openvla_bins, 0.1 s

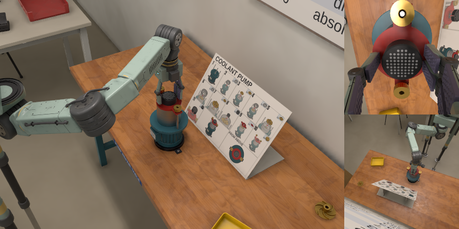R -12 -66 1288, -1 73 68, 86 -34 37, 66. Base. Camera 1809, 0 -73 -68

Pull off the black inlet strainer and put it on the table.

128 128 128 128 128 128 93 128 128 128
